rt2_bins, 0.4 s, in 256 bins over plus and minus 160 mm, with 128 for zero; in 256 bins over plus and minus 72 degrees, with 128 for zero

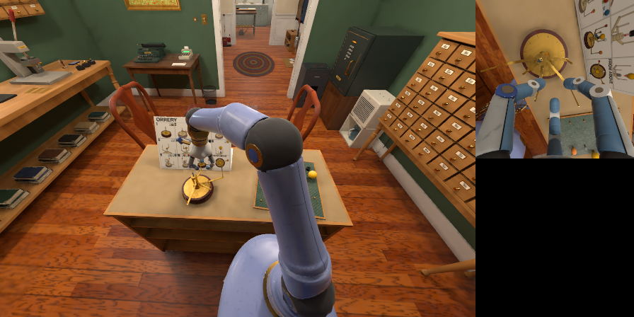R 470 340 198, 7 12 -99, 70 -71 -4, 35, tips 0 -26 146, 22 12 146, -22 13 146. Base. Camera 19 156 740, 68 4 -74, 6 -100 0

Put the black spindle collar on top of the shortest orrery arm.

0 151 44 114 148 110 126 191 128 128 128 128 128 128 128 128 128 128 128 128
